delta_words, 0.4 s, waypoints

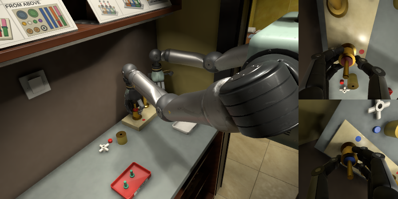R 7 580 1052, 1 100 1, 10 1 -99, 33, tips 0 -24 145, 23 18 145, 0 27 147, -23 16 145. L -128 585 864, 1 100 -1, 80 -1 -61, 34, tips 0 24 145, 23 -19 146, 0 -28 148, -23 -16 145. Base. Camera 664, -5 51 86, 100 9 0

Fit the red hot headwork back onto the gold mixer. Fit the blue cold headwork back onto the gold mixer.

R right 0 close 14t500513496i500497499m500482494r500499500 L left 1 down 1 close 14t500488495i500503499m500516496r500500500 B500500500
